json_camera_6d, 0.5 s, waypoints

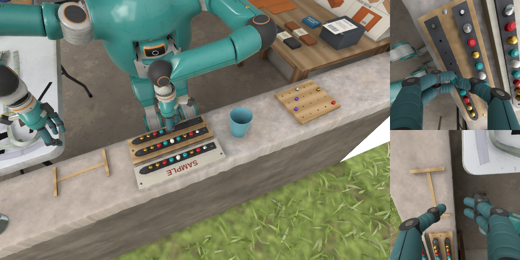R -433 18 693, 6 56 83, -35 -76 54, 33, tips 0 -25 145, 12 24 146, -12 24 147. L -77 -21 786, 6 56 82, -7 83 -56, 1, tips 0 10 130, 12 -8 131, -12 -8 131. Base. Camera 679, -5 -57 -82
{"right": {"position": [-0.433, 0.018, 0.693], "rotation": [-0.934, 0.325, -0.151, -0.353, -0.762, 0.543], "gripper": 0.033, "thumb": [0.000, -0.025, 0.145], "index": [0.012, 0.024, 0.146], "middle": [-0.012, 0.024, 0.147]}, "left": {"position": [-0.077, -0.021, 0.786], "rotation": [0.996, 0.023, -0.087, -0.068, 0.827, -0.558], "gripper": 0.001, "thumb": [0.000, 0.010, 0.130], "index": [0.012, -0.008, 0.131], "middle": [-0.012, -0.008, 0.131]}, "base": [0.000, 0.000, 0.000]}

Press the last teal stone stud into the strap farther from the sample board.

{"right": {"position": [-0.433, 0.018, 0.693], "rotation": [-0.934, 0.325, -0.151, -0.353, -0.762, 0.543], "gripper": 0.033, "thumb": [0.000, -0.026, 0.145], "index": [0.012, 0.024, 0.146], "middle": [-0.012, 0.024, 0.147]}, "left": {"position": [-0.079, -0.015, 0.793], "rotation": [0.996, 0.023, -0.086, -0.068, 0.826, -0.560], "gripper": 0.000, "thumb": [0.000, 0.008, 0.129], "index": [0.012, -0.006, 0.130], "middle": [-0.012, -0.006, 0.130]}, "base": [0.000, 0.000, 0.000]}
